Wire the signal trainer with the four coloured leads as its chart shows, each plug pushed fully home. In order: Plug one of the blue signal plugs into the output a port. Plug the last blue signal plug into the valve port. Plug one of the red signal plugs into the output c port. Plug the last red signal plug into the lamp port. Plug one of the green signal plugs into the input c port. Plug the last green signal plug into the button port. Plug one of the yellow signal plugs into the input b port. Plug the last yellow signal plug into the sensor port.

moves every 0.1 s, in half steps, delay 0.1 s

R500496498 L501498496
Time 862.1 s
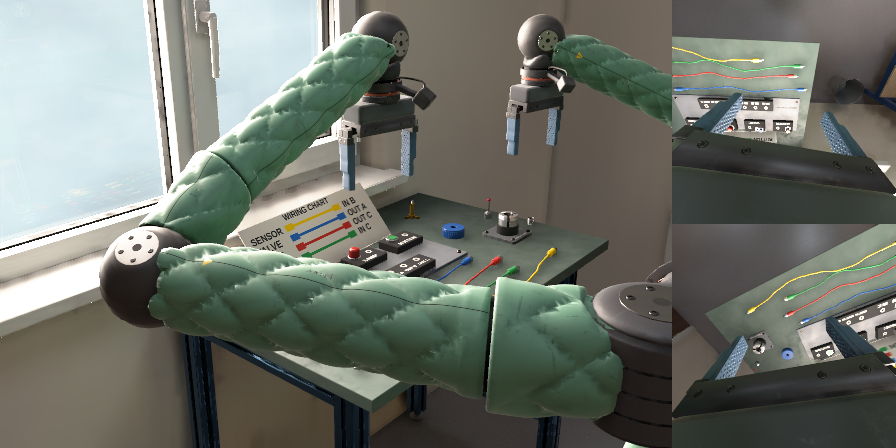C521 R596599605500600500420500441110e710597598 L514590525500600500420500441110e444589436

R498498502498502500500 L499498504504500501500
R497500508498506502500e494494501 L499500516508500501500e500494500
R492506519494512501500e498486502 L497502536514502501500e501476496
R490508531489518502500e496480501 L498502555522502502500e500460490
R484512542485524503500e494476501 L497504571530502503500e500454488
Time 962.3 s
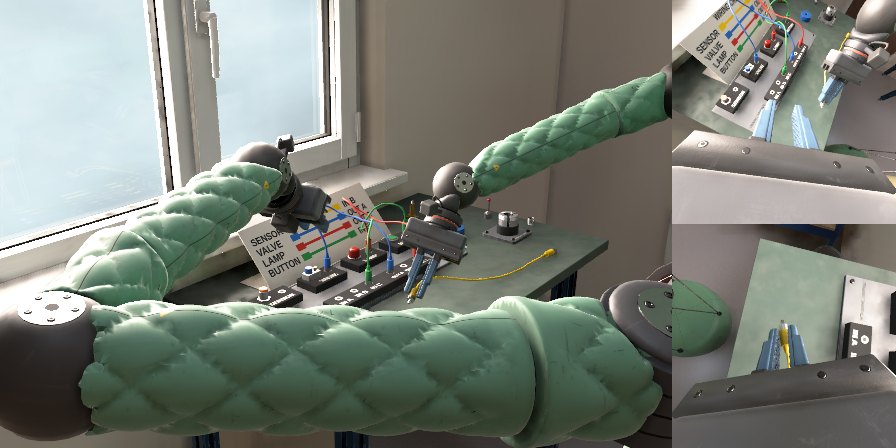C521 R530648543460579454409475534013e668567600 L488611533533564569590500457024e441578372

R490460512530476505500
R489460514531476508500
R489458514531474508500
R489460514529474507500e476468489
R489464518529476507500
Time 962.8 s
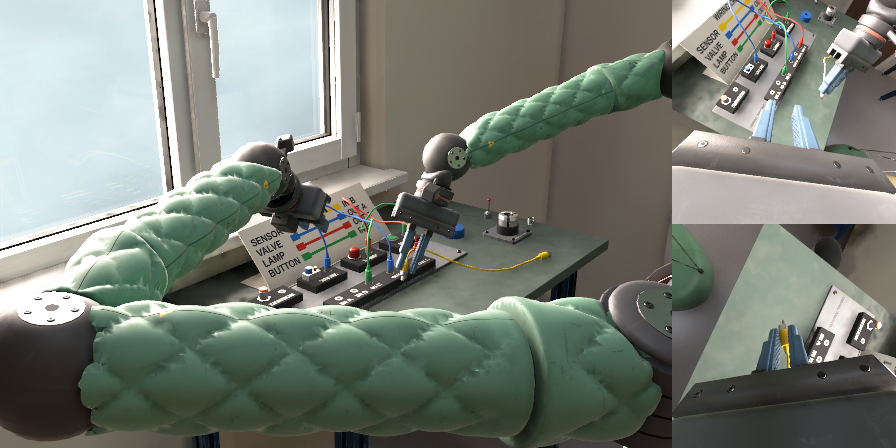C521 R526638547464588469407463503013e664557598 L488611533533564569590500457024e441578372

R486468520531476508500
R484474523531476508500
R479480525531476508500
R478488529529476507500
R476492530529476507500e469488492
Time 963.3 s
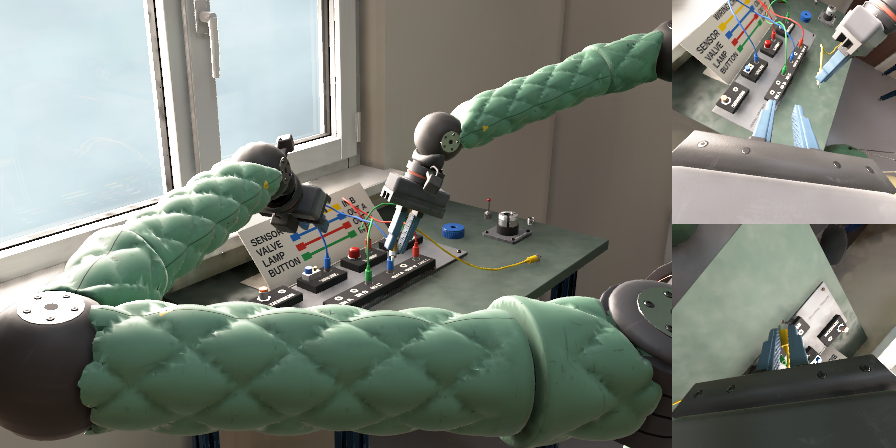C521 R521631553463592486413460471013e660548594 L488611533533564569590500457024e441578372

R476494532529476507500
R476492532531476508500
R476492532531476508500
R476492530531476508500
R476494530529476507500
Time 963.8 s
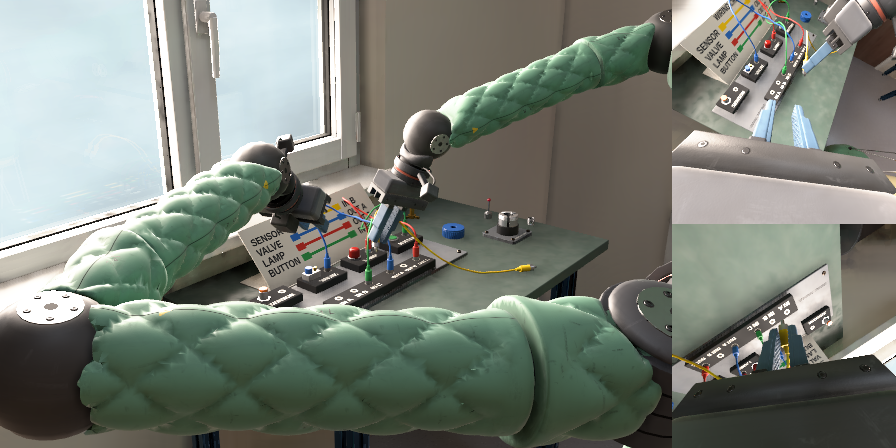C521 R514629562458591502426467442013e655544592 L488611533533564569590500457024e441578372

R476496530529476507500e476498496
R478502529529476507500e476498496
R481508525531476508500
R487516518531476508500
R489526514529476507500
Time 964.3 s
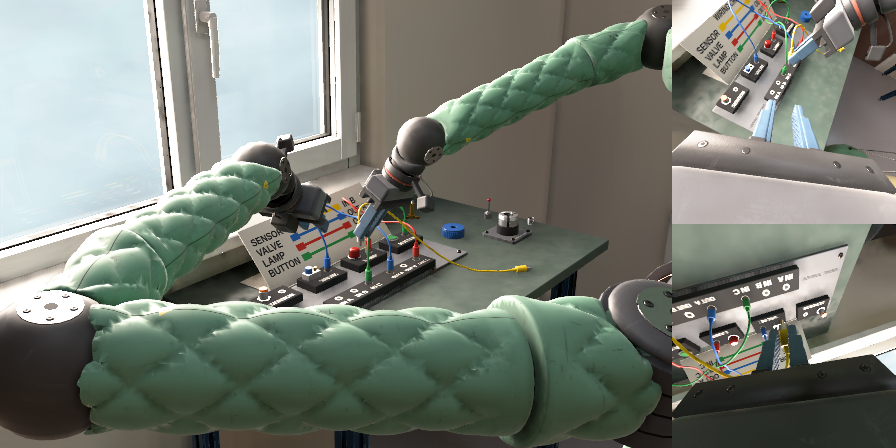C521 R507630570450585516443482420013e651542591 L488611533533564569590500457024e441578372

R494538513525478507500
R496548509521482506500
R499550506515488505500e480536511
R500550502509492504500e478538510
R500544500e480534509
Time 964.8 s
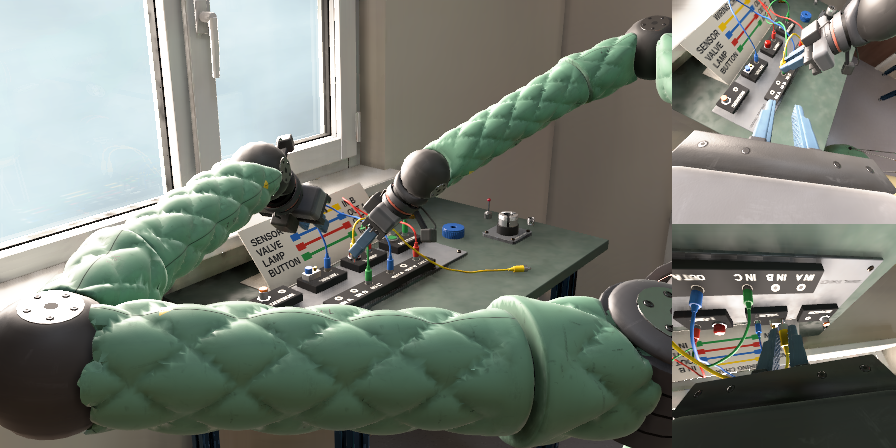C521 R505641573442578524460499408013e648548593 L488611533533564569590500457024e441578372

R502532500
R502518498502500500500
R502506498
hold
hold
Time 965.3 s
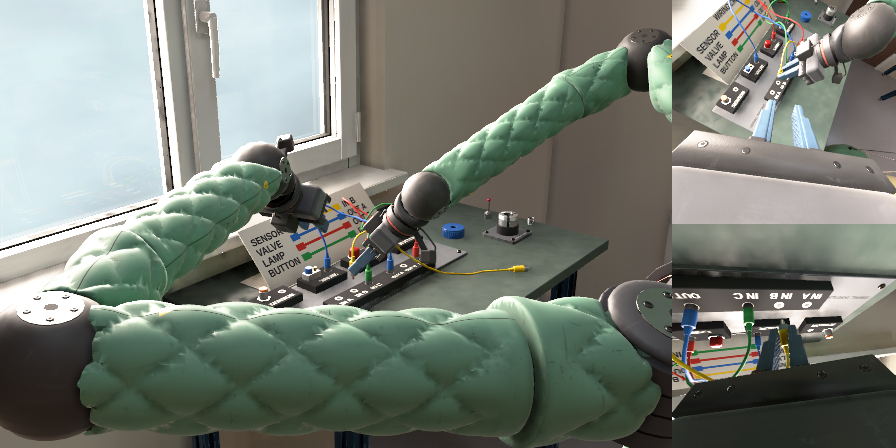C521 R504650573441577525462501408013e646553594 L488611533533564569590500457024e441578372

hold
R504508501
R504520501
R504524501
R504520499
R504514499
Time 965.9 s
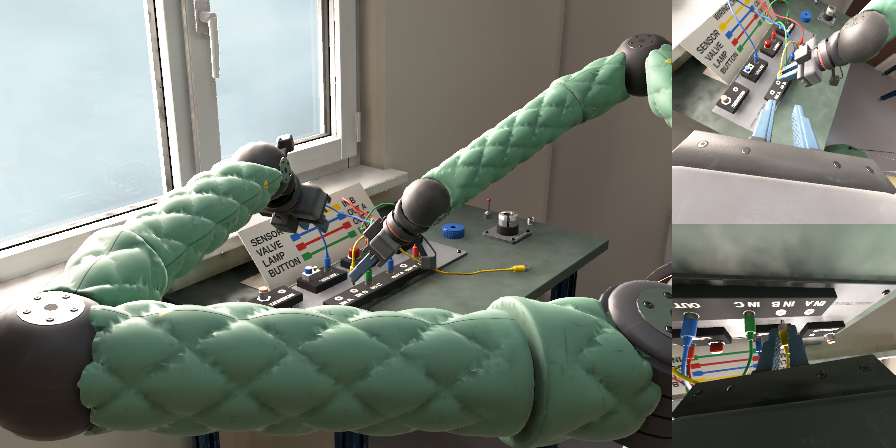C521 R505654573441577525461500408013e645556595 L488611533533564569590500457024e441578372

R502510498
R502510500
R502512500
R502512500
R502516500
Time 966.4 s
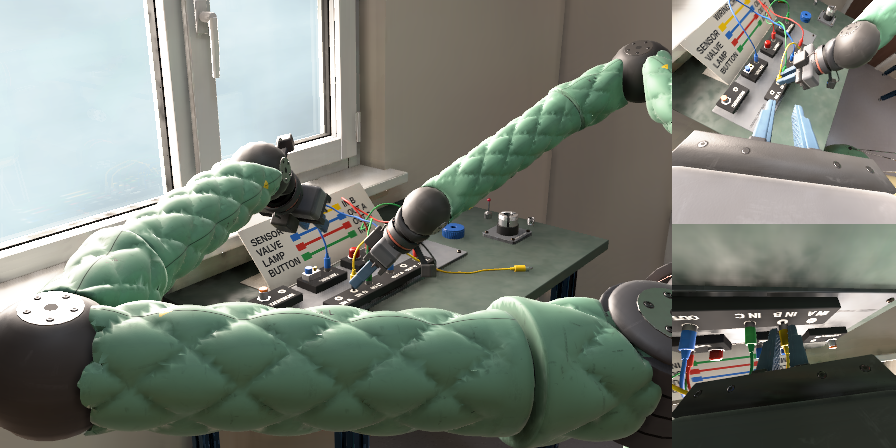C521 R505657573441576525462501408013e645559596 L488611533533564569590500457024e441578372

R502518500
R502520500
hold
hold
R502516500498500498500
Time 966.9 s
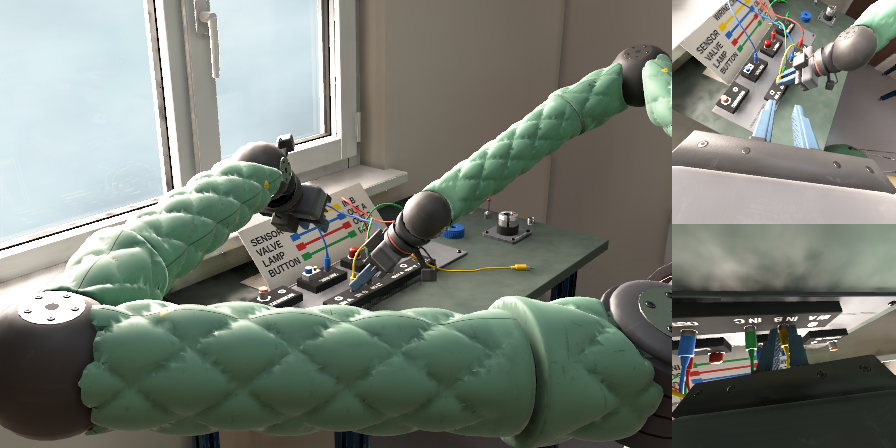C521 R505658573440576526461501408013e645561596 L488611533533564569590500457024e441578372

hold
hold
hold
R502514500
R502508500
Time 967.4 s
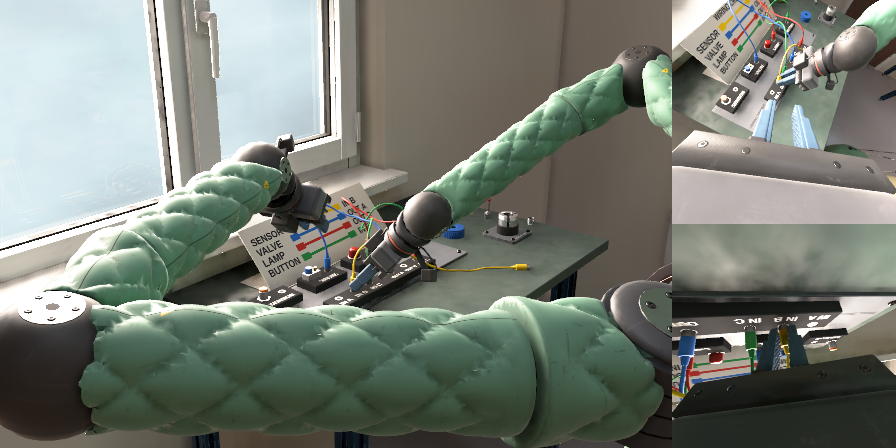C521 R505658573440576526461500408013e645561596 L488611533533564569590500457024e441578372

R502500500
R502498500
R502496500e487492496
R502494498e490498498
Re488500498
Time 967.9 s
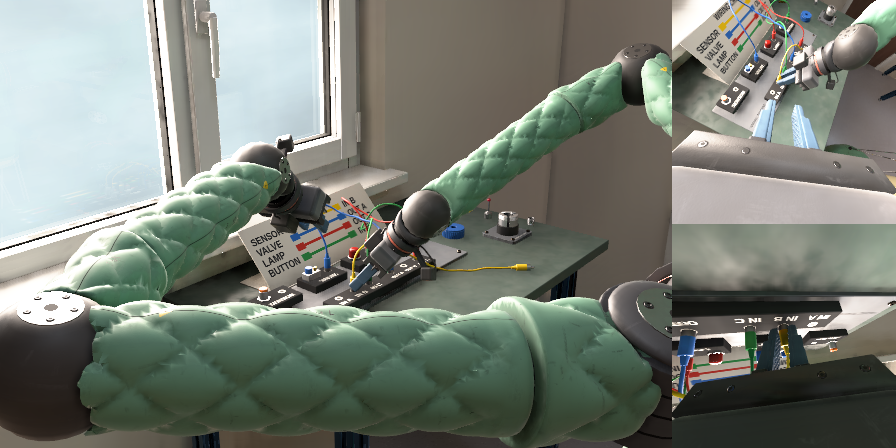C521 R505658573441577525462500408013e645559596 L488611533533564569590500457024e441578372

hold
hold
R502496500500500502514
R504496501500500502511
R504498499500500500500
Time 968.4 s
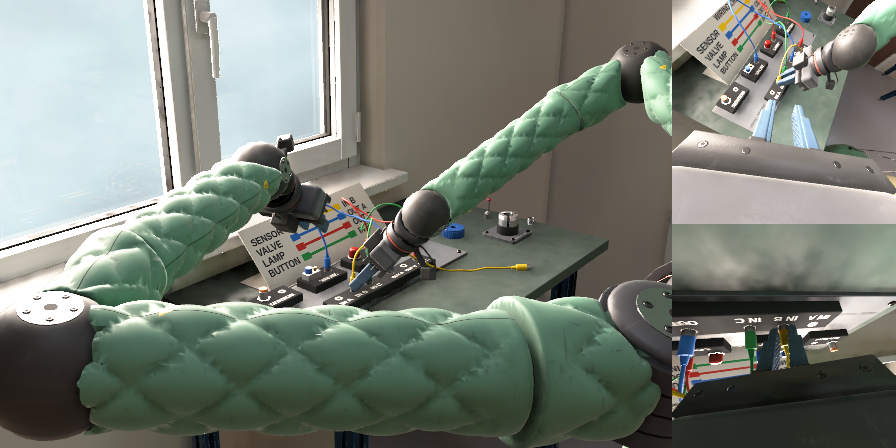C521 R505658573441577525461500408018e645559596 L488611533533564569590500457024e441578372

hold
hold
R502498500
hold
hold
R505492497
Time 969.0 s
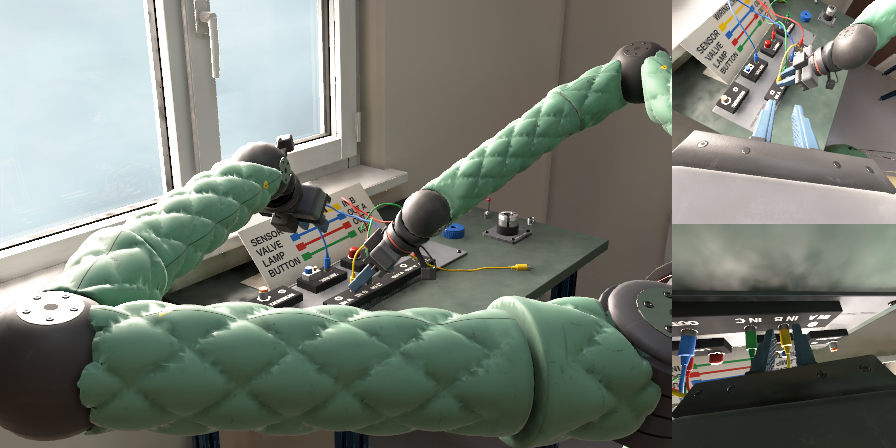C521 R505658573441577525461500408024e645559596 L488611533533564569590500457024e441578372

R509484496
R515468495
R518452493
R518434493496504499500
R518420493492508501500
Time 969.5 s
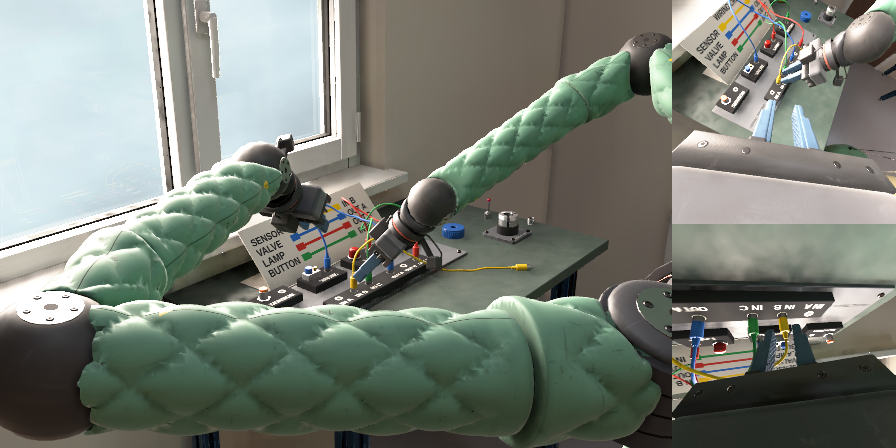C521 R507651572441577525461500408024e648555595 L488611533533564569590500457024e441578372

R517412497486512499500e521452486
R518412501480518498500 L504498501500502500500
R523418510474522497500 L513500506500504500500
R533436522472524499500 L526502515500506500500e496494534
R546456539472526499500 L544504528500510500500e494492554
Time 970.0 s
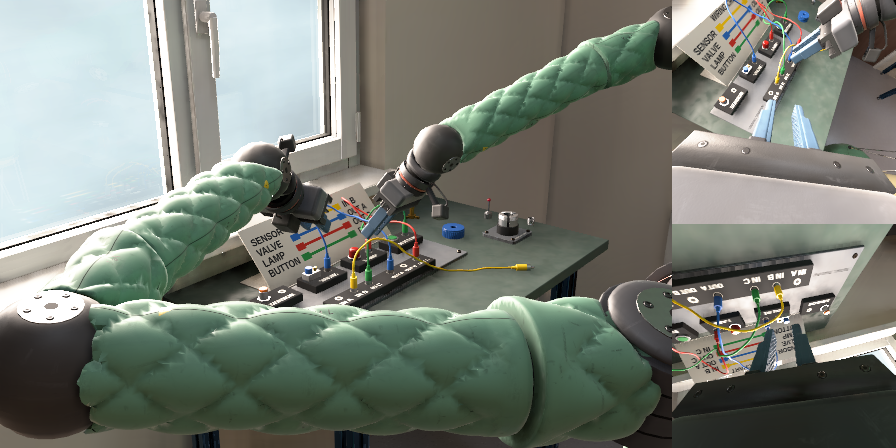C521 R512629573445581520447485416024e657543592 L489611534535564568589500455024e441578373

R560470552470526499500 L560508539500514500500e492494568
R567480557470526499500 L576512551500518500500e492494588
R568486559472526497500 L586512554500522500500
R568486561472524497500e563530510 L587512557500522502500
R570486564472526499500e566534508 L589516557500522500500
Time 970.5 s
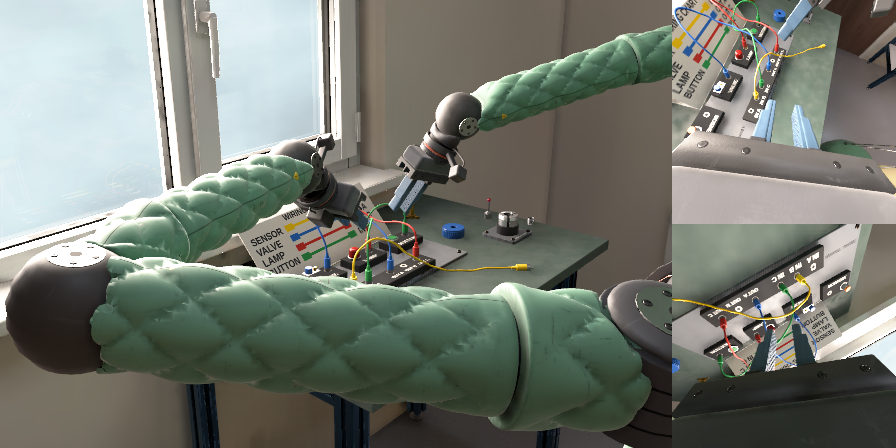C521 R528623588451586510429466439024e677546594 L507615547545564562581500441024e440575391

R570486562472526499500e560532505 L589514557502522500500
R572484562470526497500e558532503 L593514558502524500500
R570484562472524497500e555534502 L591512559500524500500
R570486564472526499500e551534501 L589516559500524500500
R568488561472526499500 L587516557502522500500
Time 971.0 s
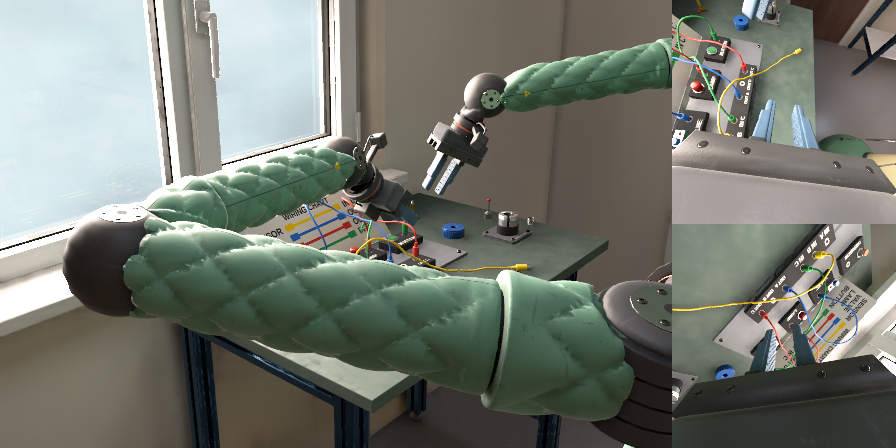C521 R547619605453588498417455468024e696553594 L531620563557565550566500425024e442576420

R568484559472526497500 L587514557502522500500
R566484559472526497500 L587514557500522500500
R564484559472524499500e533524498 L586512554500522498500e541532609
R568484561472526499500e531520496 L588514555500522498500
R568484561472526497500e527522497 L587514557502522500500
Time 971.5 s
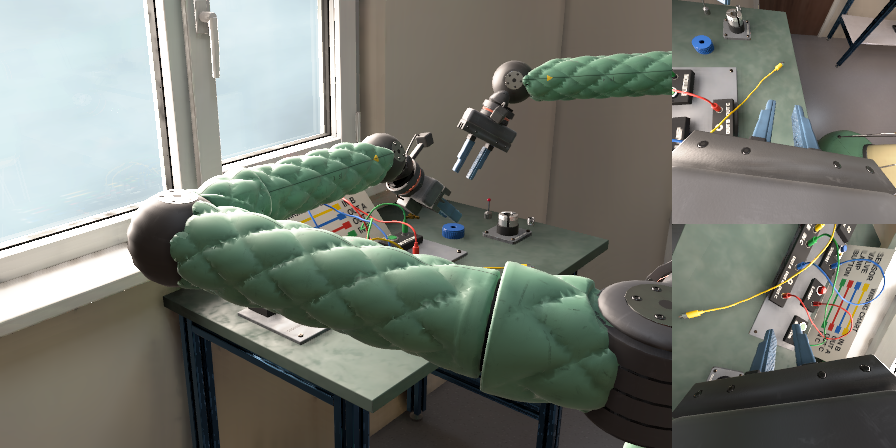C521 R565616622452587485412452502024e711560592 L555624579567564537549499413024e450582449

R566484559472526497500e520524500 L587514557502522500500
R566484559472526497500e518522499 L586514554500522500500
R566486559472526499500e516522499 L586516554500522500500
R566486559470526499500e510518500 L586516554502522498500
R563486556470526497500e506516501 L578526551502522500500
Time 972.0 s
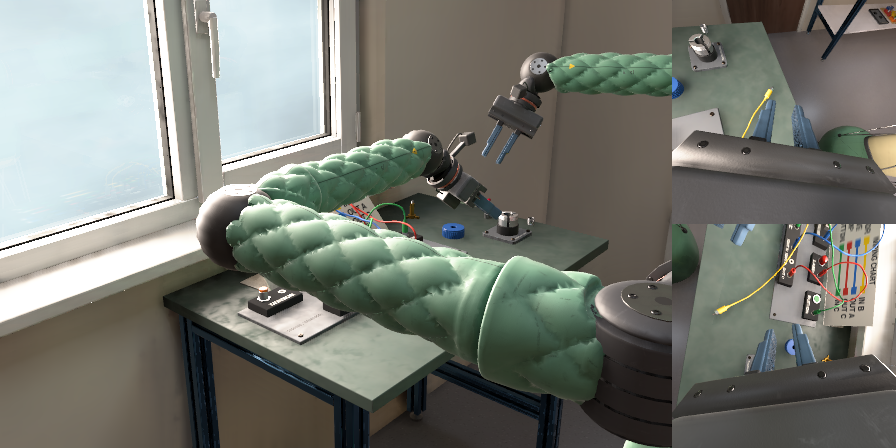C521 R584613639449582474416459536024e722565590 L578629595573564522529500404024e464589476

R556484549472526497500e502512502 L567536545500522500500
R542488536472526497500 L556552537500522500500
R528490523472524499500 L544564526502522500500
R514494511472524499500 L533564520502520498500
R508496503472526497500 L528562515500516498500
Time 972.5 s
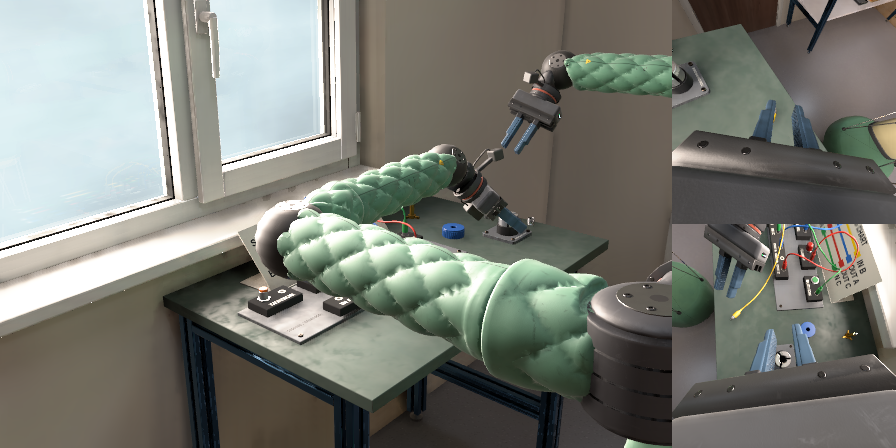C521 R596611650443574465428474564024e726568589 L594643606576564506508500400024e481602495

R502496498472526497500 L519548510500512500500
R500494498474526499500 L511532504
R499496496476522500500 L506516501502502500500
R499496496480518498500 L500506498
R498496498484514497500 L498500498
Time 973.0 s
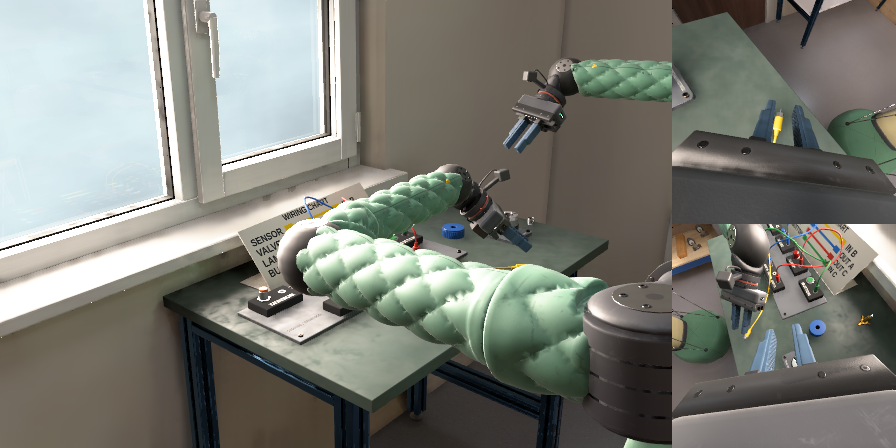C521 R596611651436566461444494583024e728570588 L598653609577564500500500400024e488611501

R498496498490510498500
Re484500507
hold
hold
hold
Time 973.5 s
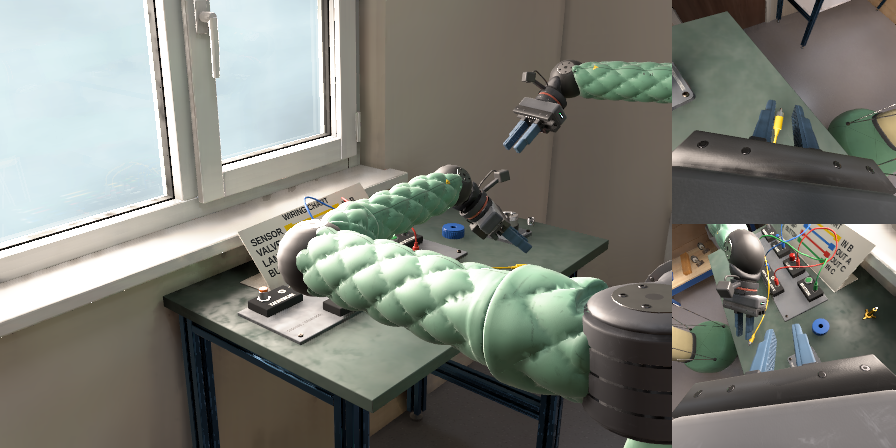C521 R596611651434565461449500586024e728570588 L598654609577564501500500400024e489611501

hold
hold
R499496496 L498498498
R497494493 L497498495
L497496495
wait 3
L500506498
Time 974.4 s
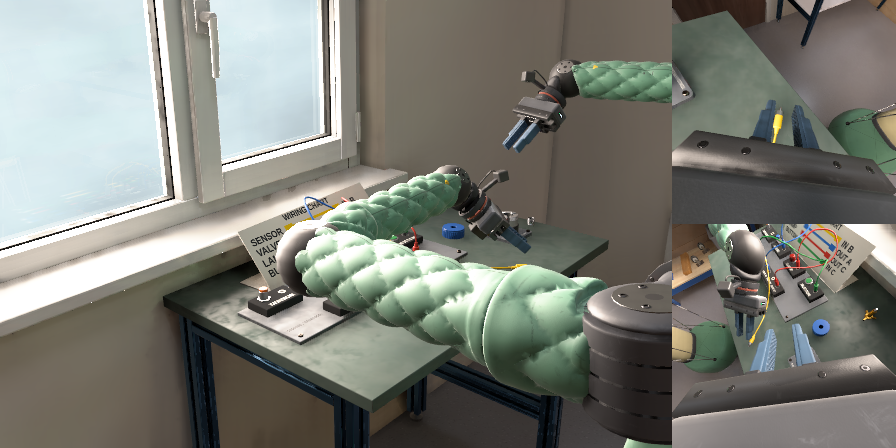C521 R596611650434565461449500586024e728570588 L597654608577564501500500400024e488611500

L500516498
L500530498
L498536498
L498536498
L498528498e515518509
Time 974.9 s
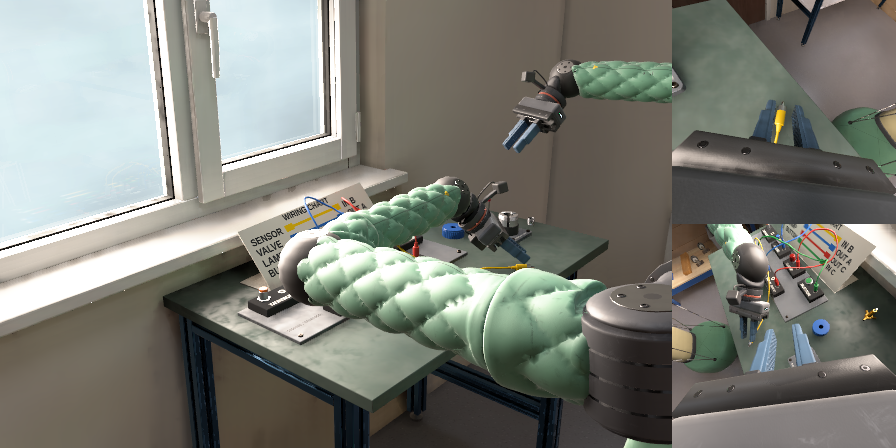C521 R596611650434565461449500586024e728570588 L597661608577564500500500400024e489615500

L500520498e515514509
L500510498
hold
L498498498
L498496498500500500476
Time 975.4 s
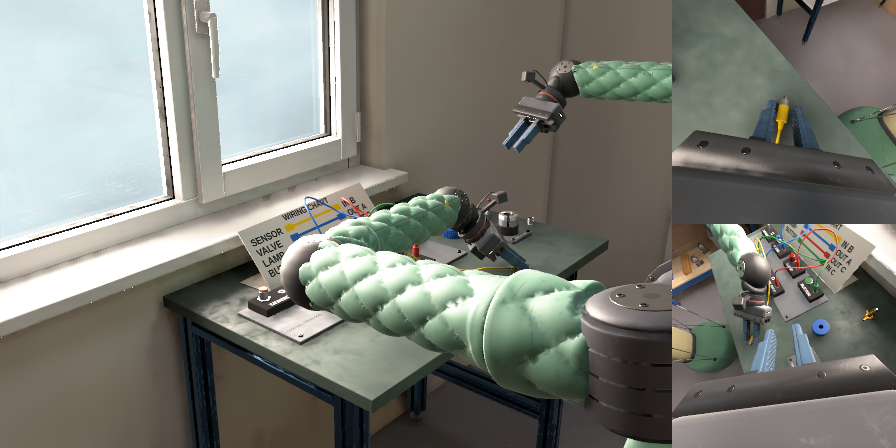C521 R596611650434565461449500586024e728570588 L598666608577564500500500400024e489617500

hold
hold
hold
hold
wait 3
L498490498500500502500
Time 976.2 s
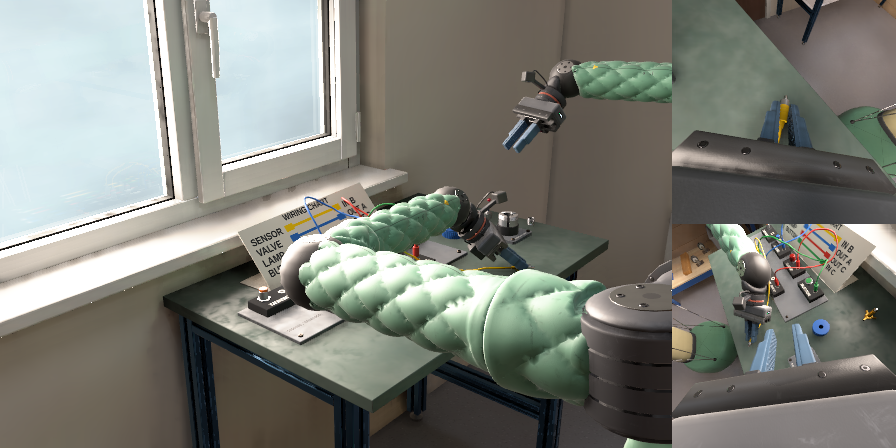C521 R596611650434565461449500586024e728570588 L597666608577564500500500400013e489617500

L494480497
L483468493503502507500
L468458488506504511500
L448446482507508518500
L435442480508508524500
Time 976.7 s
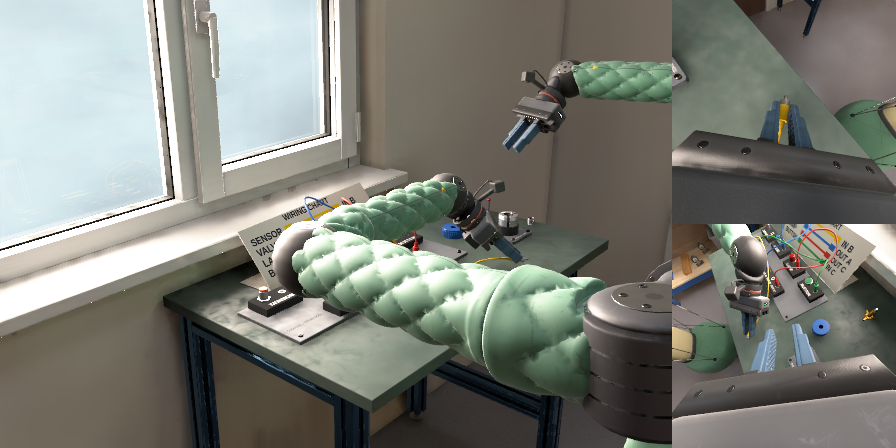C521 R596611650434565461449500586024e728570588 L592659607573569501498503400013e487611499

L423440478509510528500
L419440475509510530500
L415438476510510532500e481416480
L415440474510512532500e484420479
L415442474509512530500e484428475
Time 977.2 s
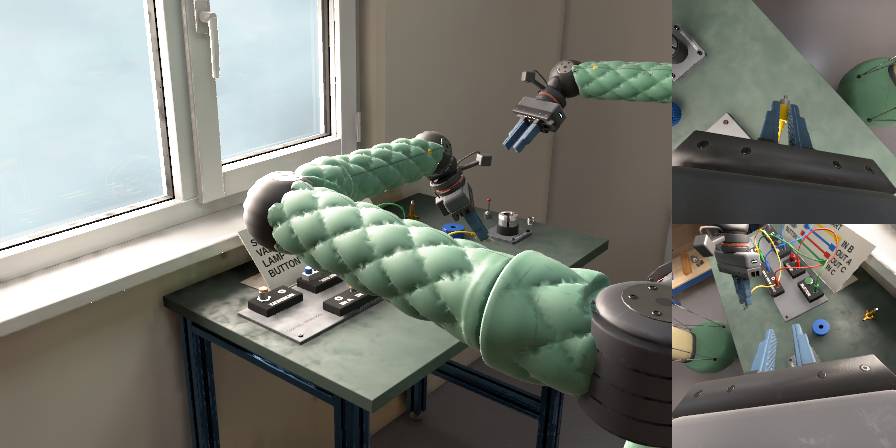C521 R596611650434565461449500586024e728570588 L571644601552586502488510401013e478589492

L413442474509510530500e485434473
L409452473510510532500
L411462474511510530500
L405474472511510530500
L403484472511510530500
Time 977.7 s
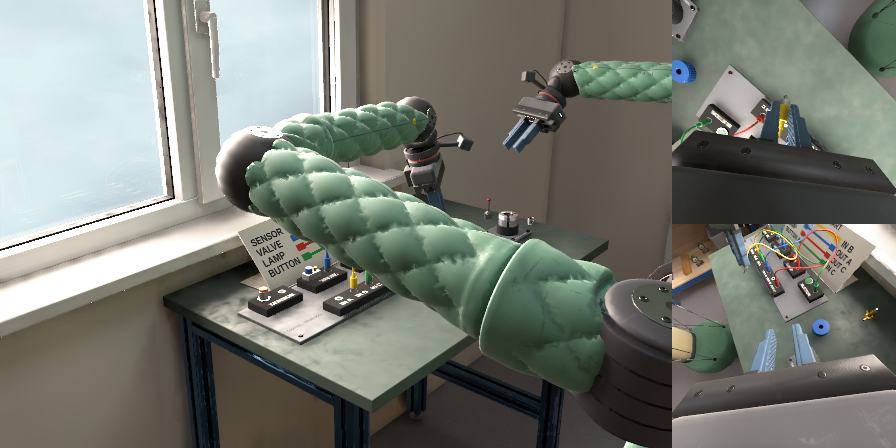C521 R596611650434565461449500586024e728570588 L547631595526596507475514404013e471570481

L401490472510512532500e484464467
L400494471508510532500
L400492469511510530500
L400494469511510530500
L396494469510510532500
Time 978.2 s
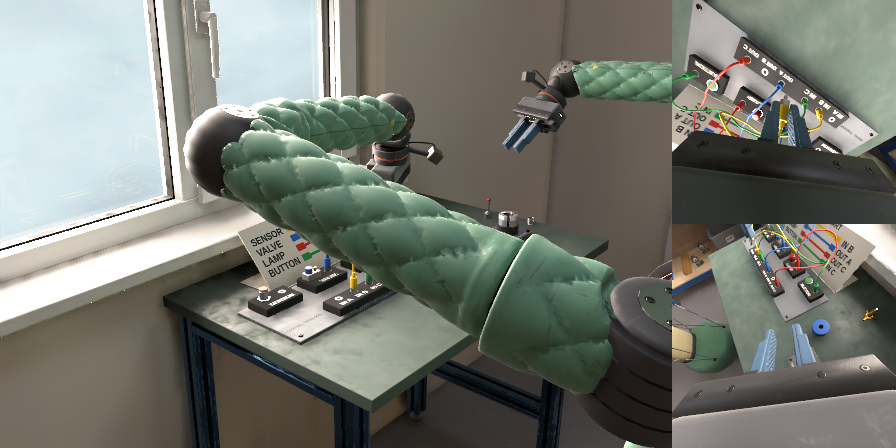C521 R596611650434565461449500586024e728570588 L520630587499599515461514409013e464560468

L401492472511510530500e484480463
L401494472511510530500
L402494470511510530500
L400496469509510530500
L400496471510510532500
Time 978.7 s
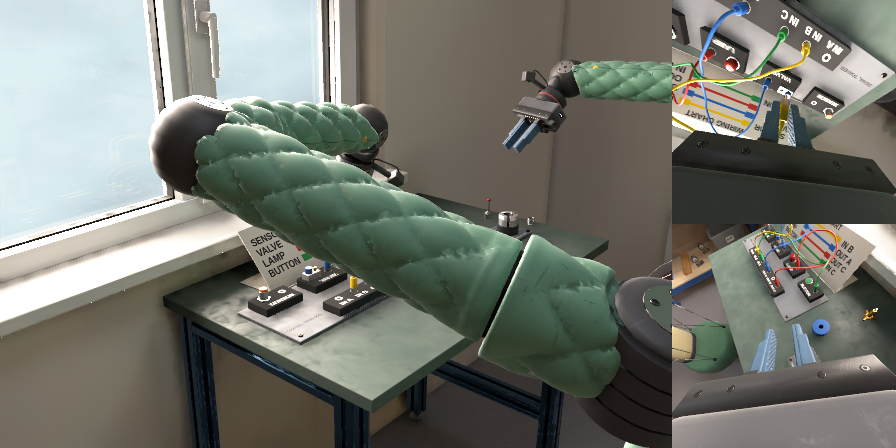C521 R596611650434565461449500586024e728570588 L493629580474593526449509414013e458554453

L407506473511510530500e484500465
L419520475511508528500e487506473
L437538480509508526500
R500498498 L454554485508508522500
L473560491505504515500
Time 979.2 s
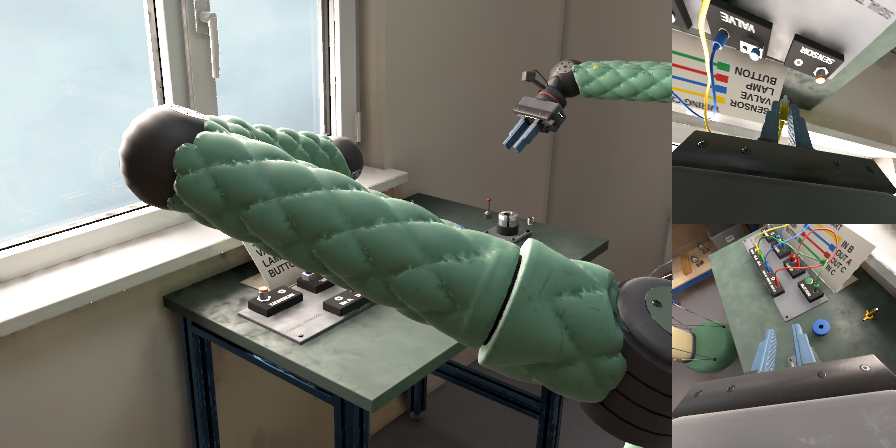C521 R596611650434565461449500586024e728570588 L472636574453580537440502420013e452554441

L487560494502502509500
L495550495501502504500
L499532496
L501516496
L500506498
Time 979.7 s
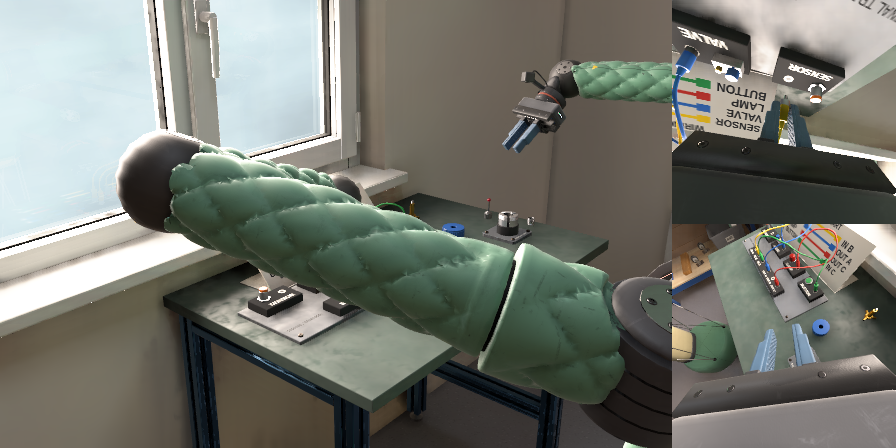C521 R596611650434565461449500586024e728570588 L469649573449577539439500421013e451562442

hold
hold
hold
L498508498
L498518500
L498522500e504516521
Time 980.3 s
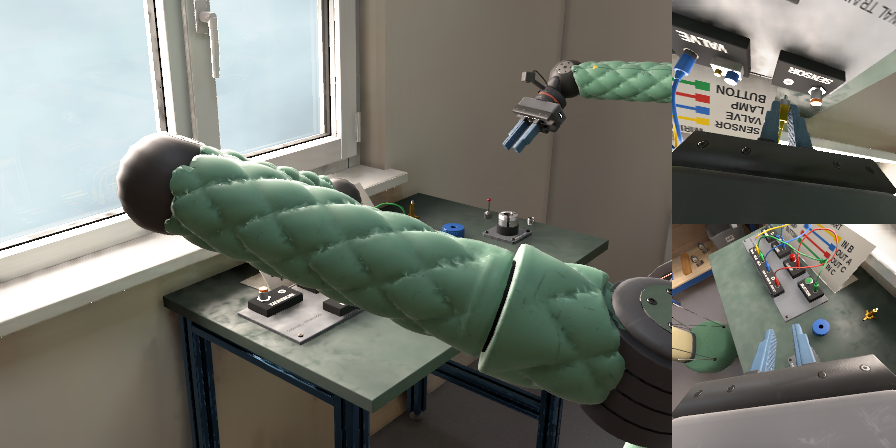C521 R596611650434565461449500586024e728570588 L469650573450577539439500421013e450563442

L498520498e505514519
L501516496
L501512496
L500510498
L500510498
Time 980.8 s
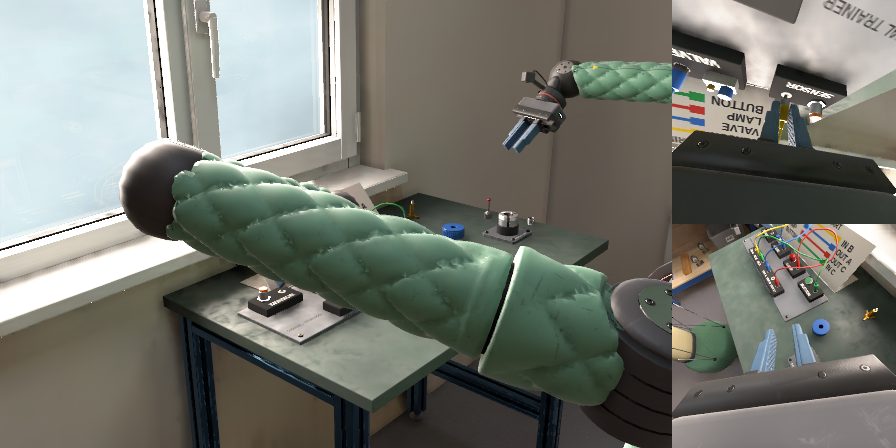C521 R596611650434565461449500586024e728570588 L468656574449577539439500421013e450565444

L500512498
L498516498500500500500
L498518498
L498520498
hold
